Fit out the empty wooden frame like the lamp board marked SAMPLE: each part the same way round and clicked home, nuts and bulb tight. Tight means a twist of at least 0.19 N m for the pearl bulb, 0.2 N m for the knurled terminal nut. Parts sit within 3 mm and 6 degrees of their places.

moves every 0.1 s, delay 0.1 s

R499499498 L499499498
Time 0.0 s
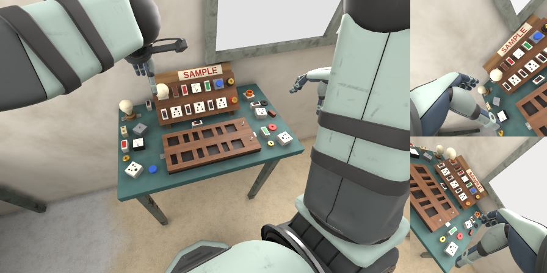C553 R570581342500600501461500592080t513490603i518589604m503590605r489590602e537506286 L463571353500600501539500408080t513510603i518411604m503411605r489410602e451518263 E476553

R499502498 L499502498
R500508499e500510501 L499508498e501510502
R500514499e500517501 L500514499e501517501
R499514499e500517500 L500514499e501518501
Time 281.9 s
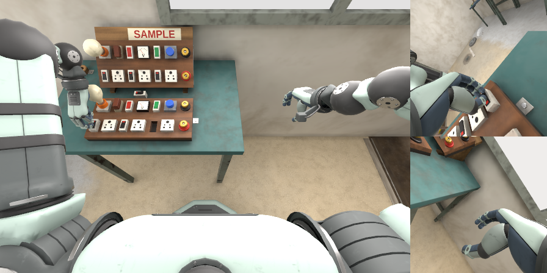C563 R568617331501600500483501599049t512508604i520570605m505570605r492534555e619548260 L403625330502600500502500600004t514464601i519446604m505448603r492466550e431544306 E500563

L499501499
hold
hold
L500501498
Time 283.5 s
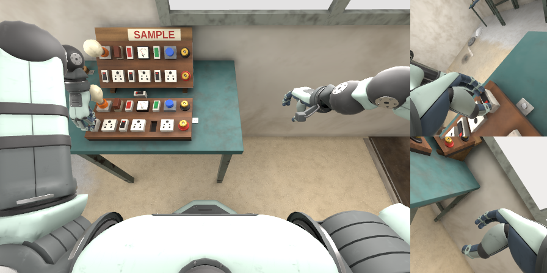C563 R568617331501600500483501599049t512508604i520570605m505570605r492534555e618548262 L403627330500600501503499600024t512480604i520443605m505443603r492466555e432545308 E500563

L500515500
Li499499500m500496504
Lt502499500
Lm500495505
L500516501499499498500
L499516501498499497500t502498500
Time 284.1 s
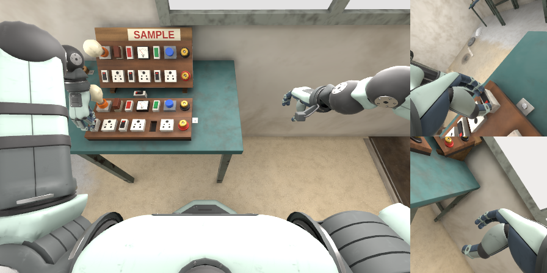C563 R568617332501600500483501599049t512508604i520570605m505570605r492534555e617548262 L402627330500600501503499600026t512480604i519441606m505443604r492466555e431546308 E500563

L499516502497499496500i500501499m499494505
L498517502497499496500m499494505
Li501501499m499494505
Lt503499501i501501500
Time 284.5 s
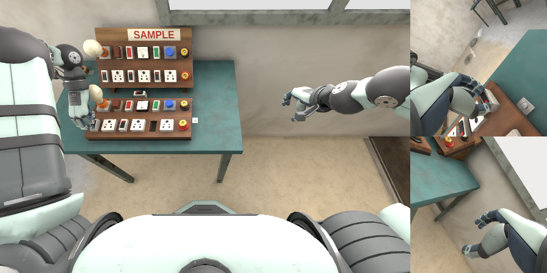C563 R568617332501600500483501599049t512508604i520570605m505570605r492534555e617548262 L402627331504600497503503600024t511479604i519441605m505442604r492466555e425547307 E500563

hold
hold
L499517500498500498500t504500501m500494505
L499518501497500497500
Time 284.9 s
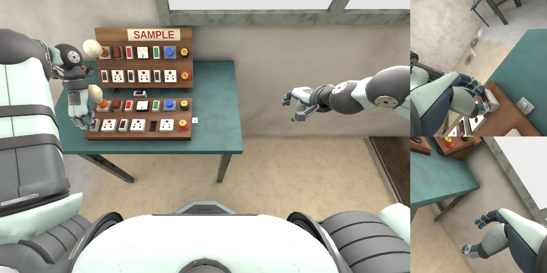C563 R568617332501600500483501599049t512508604i520570605m505570605r492534555e617548262 L402627331504600497503503600024t512478604i520442605m505442605r492466555e424547307 E500563

L498518501497499497500t504501501m501495505
L498519500497499497500t504502501
Lt504503501
Lt504504501m501496503
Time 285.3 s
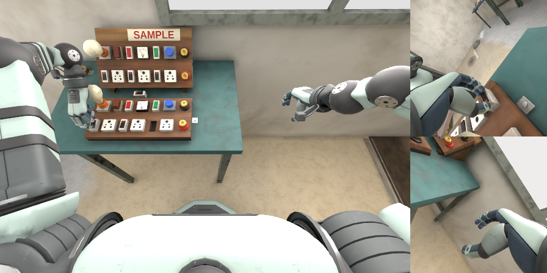C563 R568617332501600500483500599049t512508604i520570605m505570605r492534555e617548262 L402626332508599492504507600023t512477604i520442605m505441607r492466555e419549306 E500563

hold
L498519499t504505501
L498517499
L499508498501499501500t504506501m500497502
L500500497503499503500t505506502i499500500
L501498497505500504500t505506502
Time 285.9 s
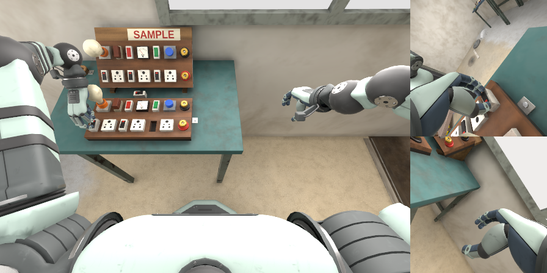C563 R568617331501600499483501599049t512508604i520570605m505570605r492534555e618547262 L402626331507600493503507600024t513478604i520442605m505441606r492466555e420548305 E500563

L501498496506500505500t501503501
L501498496505500504500t497498499m501497501
L501499497504500503500t496496499
Lt497497499m500502498
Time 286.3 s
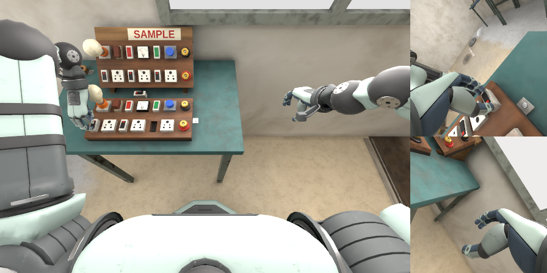C563 R569617331501600499483501599049t512508604i520570605m505570605r492534555e618548260 L403625330501600500503500600029t515482605i519442605m506438608r492466555e430544306 E500563

Lm500503497
hold
Lm500501499
hold
L499501498
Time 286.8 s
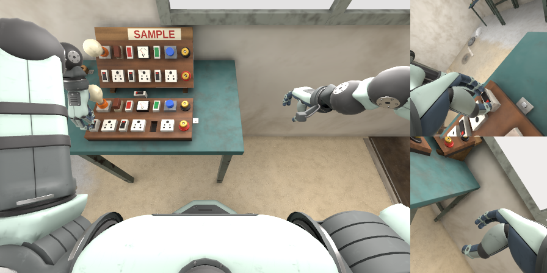C563 R569617331501600499483501599049t512508604i520570605m505570605r492534555e619548260 L403626330501600501503499600025t513480605i519442605m506441605r492466555e433544306 E500563

L499503498
L500504499
L500505499
L500506499
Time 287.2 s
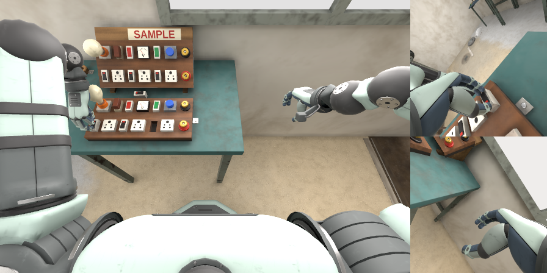C563 R569617331501600499483501599049t512508604i520570605m505570605r492534555e619548260 L403626330500600501503499600025t513480605i519442605m506441605r492466555e433545307 E500563

L500507499
L500508500
L500510500i501500500m499500502
L500511500500499499500
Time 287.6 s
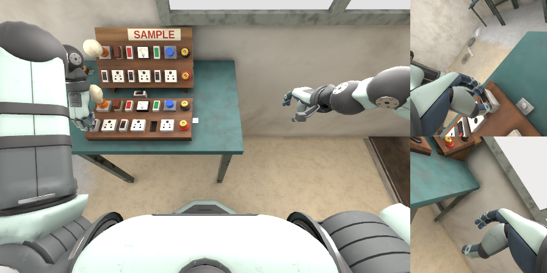C563 R568617331501600500483501599049t512508604i520570605m505570605r492534555e618548261 L403627330500600501503499600025t513480605i520442605m506442604r492466555e433546308 E500563

L500513500
L501514500t500499500m499499503
L501515500
Lm500498504
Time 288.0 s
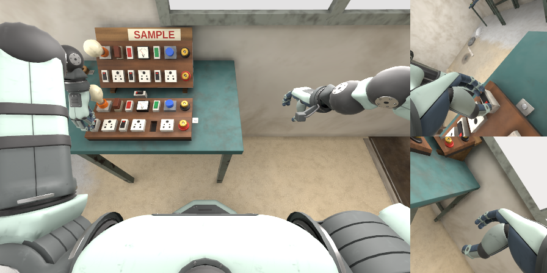C563 R568617332501600500483501599049t512508604i520570605m505570605r492534555e618548262 L402627330500600501502499600025t512481604i520442605m505443603r492466555e432546308 E500563

L501515501t501498500
hold
Lt501497500m500497505
hold
L500516501499500498500m500496505
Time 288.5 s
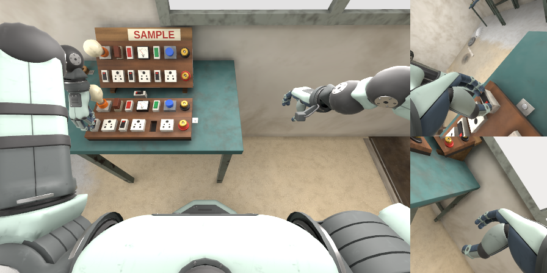C563 R568617332501600500483501599049t512508604i520570605m505570605r492534555e618548262 L402627330500600501503499600026t512481605i520442605m505443604r492466555e431546308 E500563

L500516502498500497500
L499517502497499496500t501496500m499495505
L499517502498499496500m499495505
L499517501499499497500
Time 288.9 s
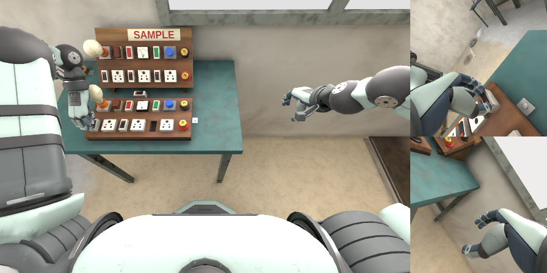C563 R568617332501600500483501599049t512508604i520570605m505570605r492534555e617548262 L402627331504600497503502600025t512480604i520442605m505442605r492466555e425547307 E500563

L500517501
hold
Lm500496504
hold
L500518501499499498500
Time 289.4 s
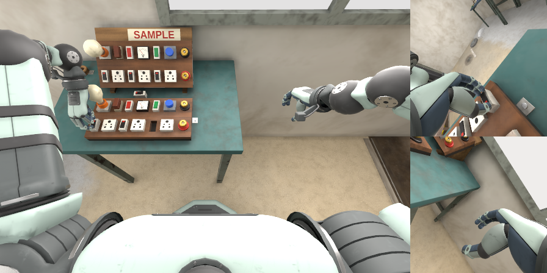C563 R568617332501600500483501599049t512508604i520570605m505570605r492534555e617548262 L402627331505600497503503600024t512479604i520442605m505442605r492466555e424547307 E500563

L499518501497499497500
L499519501497499496500m500496504
L499519501497499497500
L499519500498499498500t502500501
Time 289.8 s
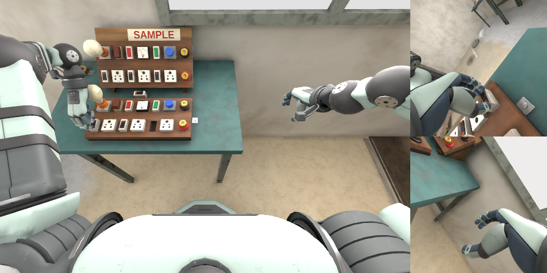C563 R568617332501600500483501599049t512508604i520570605m505570605r492534555e617548262 L402627331507600494503506600024t512478604i520442605m505440606r492466555e420549306 E500563

Lt502501501
Lt503502501m501499503
Lt503503501
L499517498t503504501m501500503
L500509498501499501500
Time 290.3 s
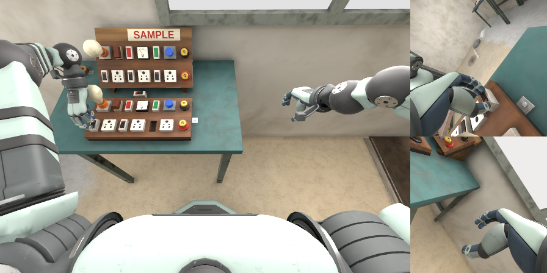C563 R568617332501600500483501599049t512508604i520570605m505570605r492534555e617548262 L402626332508599493503507600023t512477604i520442605m505440606r492466555e418550306 E500563

L500500498503500503500t503504501m500500502
L501499498505500504500
L502499497506500505500t500502500
L502499496505500504500t498500500m501500500
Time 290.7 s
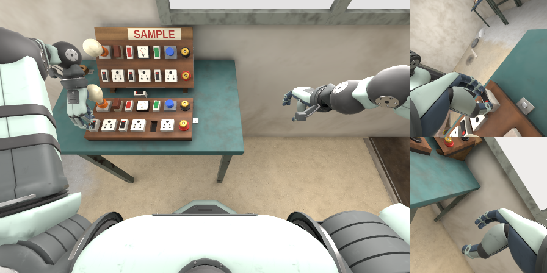C563 R569617331501600499483501599049t512508604i520570605m505570605r492534555e619547260 L403626330504600497502503600026t515481605i520442605m505441608r492466555e425546305 E500563

L501499497503500503500
Lt498499499m500500498
L499500499501500501500t499499500m499501498
hold
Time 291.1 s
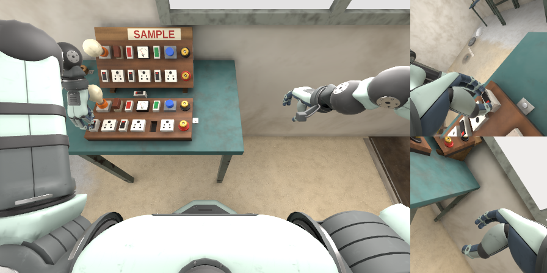C563 R569617331501600499483501599049t512508604i520570605m505570605r492534555e619548260 L403625330501600501503499600026t513480604i520442605m506441607r492466555e432545306 E500563

hold
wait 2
L500501498
hold
hold
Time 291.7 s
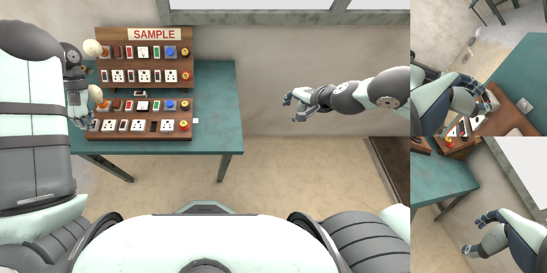C563 R569617331501600499483501599049t512508604i520570605m505570605r492534555e619548260 L403626330500600501503499600025t513480605i520442605m505442606r492466555e433545307 E500563

hold
L500502498
L500503498
L500504499
L500506499
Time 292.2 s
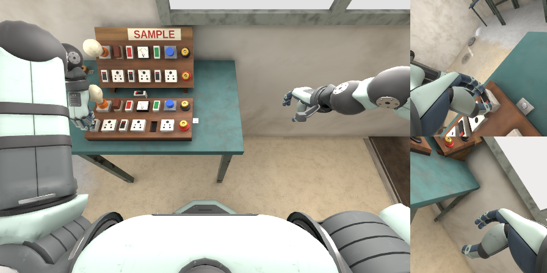C563 R569617331501600499483501599049t512508604i520570605m505570605r492534555e619548260 L403626330500600501503499600025t513480605i520442605m505442605r492466555e433545307 E500563

L500507499
L500508500m501499501
L500509500
L500511500m501498502
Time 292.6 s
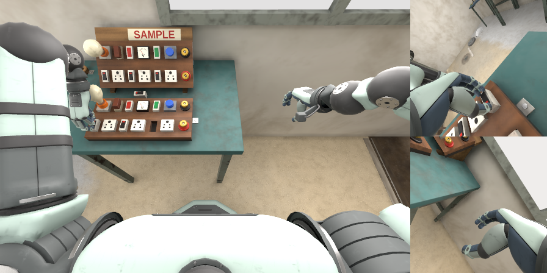C563 R568617331501600500483501599049t512508604i520570605m505570605r492534555e618548261 L403627330500600501503499600025t513480605i520442605m505443604r492466555e433546308 E500563

L500512500t500499499
L499514500
L499515501i499500500m500497503
L499516501500499499500t499498500
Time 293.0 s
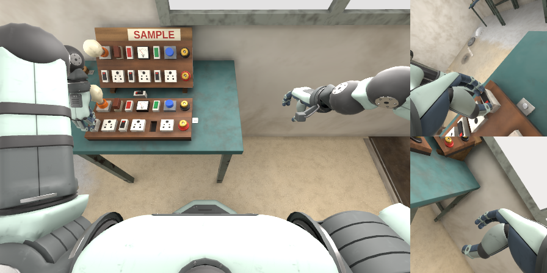C563 R568617331501600500483501599049t512508604i520570605m505570605r492534555e618548262 L403627330500600501503499600026t513481604i520442605m506443603r492466555e432547308 E500563

Lt499497500m499496504
Li500500501m499496505
hold
Lt500497501m500495506
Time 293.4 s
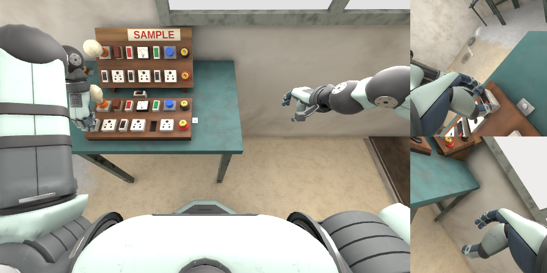C563 R568617332501600500483501599049t512508604i520570605m505570605r492534555e617548262 L402627330500600501502499600026t512481604i520442606m505443603r492466555e431547309 E500563

Lt500496501
L500516501499500497500m500494506
L499517502498500496500
L499518502497499496500t500496500m500493506
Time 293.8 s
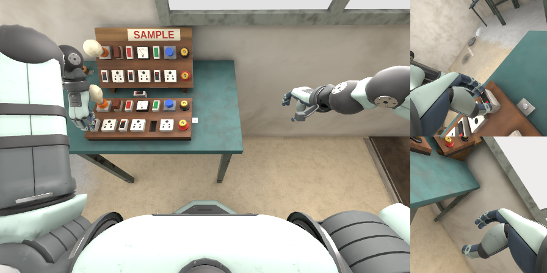C563 R568617332501600500483501599049t512508604i520570605m505570605r492534555e617548262 L402627330502600500503500600025t512480605i520442606m505444604r492466555e430547308 E500563

L498518502497499497500i500500499m501493505
Lt500496499m501493505
hold
hold
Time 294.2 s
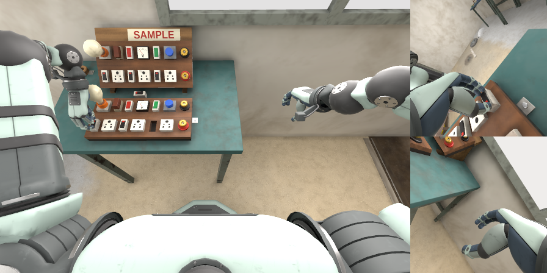C563 R568617332501600500483500599049t512508604i520570605m505570605r492534555e617548262 L402627331504600497503503600024t513479605i520442605m505442605r492466555e424548307 E500563

L499518500500499499500m501493505
Lt500498500
hold
hold
L498519501499500498500
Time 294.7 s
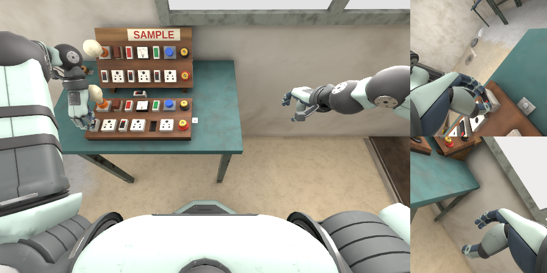C563 R568617332501600500483501599049t512508604i520570605m505570605r492534555e617548262 L402627331504600497502503600024t513479604i520442605m505442605r492466555e423548307 E500563

L498519501498500497500
L497519501497499496500
L497519501497499497500m500493504
L498519500498499498500
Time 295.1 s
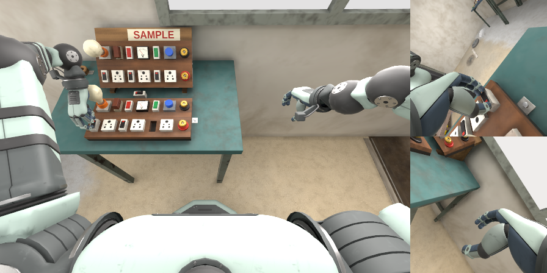C563 R568617332501600500483500599049t512508604i520570605m505570605r492534555e617547262 L402627331507600494503506600024t513478604i520442605m505441606r492466555e419549306 E500563

L498519499t500501500
Lm501495503
Lt501502501m501496503
L499517499t501502501
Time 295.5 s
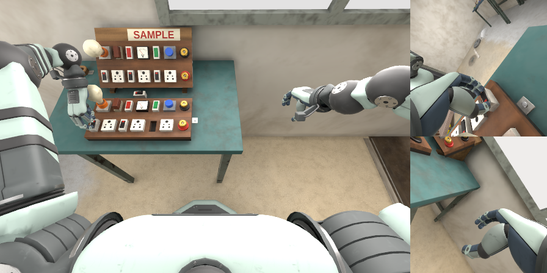C563 R568617332501600500483501599049t512508604i520570605m505570605r492534555e617548262 L402627332509599493502507600024t512477603i520441605m505440606r492466555e417550305 E500563

L499509498501500501500t501503501
L500501497503500503500m502497503
L501499497505500505500t501503501
L501499497506500505500
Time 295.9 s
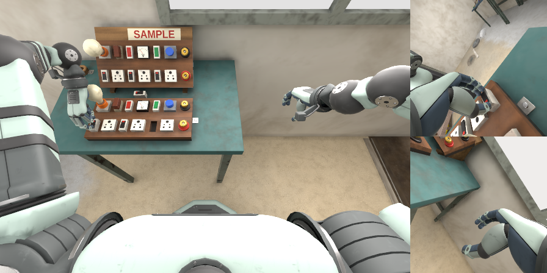C563 R568617331501600499483501599049t512508604i520570605m505570605r492534555e618547261 L403626330506600495502505600025t513479604i520442605m505441607r492466555e421548305 E500563

L500499496505500504500
L500500496503500503500t500499500m500497501
L499500498502500502500t500499500m499501498
Lm499504497
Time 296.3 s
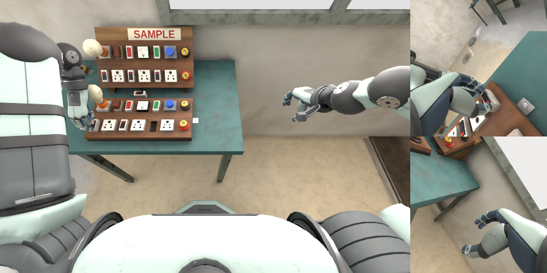C563 R569617331501600499483501599049t512508604i520570605m505570605r492534555e619548260 L403626330501600501502499600027t513480605i520442605m506438608r492466555e432545307 E500563

hold
hold
L500502499
L500503499
L500504498
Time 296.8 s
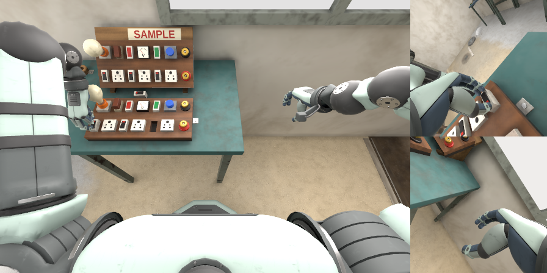C563 R569617331501600499483501599049t512508604i520570605m505570605r492534555e619548260 L403626330501600501502499600025t513480605i520442605m506441606r492466555e432546307 E500563

L500505499
L500507499
L500508500
L500509500
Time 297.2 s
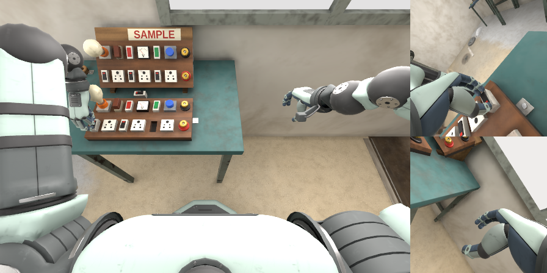C563 R568617331501600500483501599049t512508604i520570605m505570605r492534555e618548261 L403627330500600501503499600025t513480605i520442605m506443604r492466555e432547308 E500563

L500511500m499499502
L500512500
L500514500m499498503
L500515500
